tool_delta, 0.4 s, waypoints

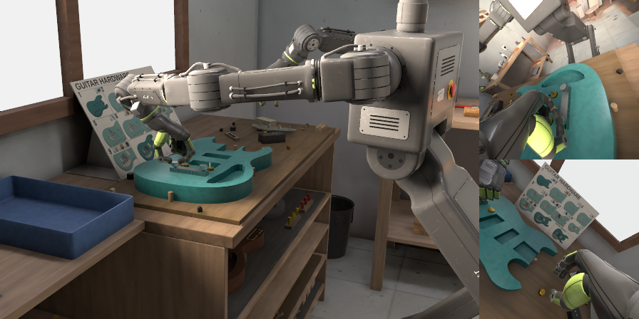R 97 311 1633, 0 100 -1, -96 0 29, 27, tips 15 26 124, 24 68 125, 6 68 125, -10 40 66, -21 39 60. L -163 424 1337, 0 100 0, -99 0 -14, 6, tips 18 -32 106, 18 -61 108, 6 -45 62, -10 -43 56, -22 -42 51. Base. Camera 496, 0 29 96, 100 -1 0

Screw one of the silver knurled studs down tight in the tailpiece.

R500500500500500500501t500500500i500500500m500500500r500500499l500500500 L501501502500501441506t500504500i499496500m500501500r500500500l501501501 B500500500
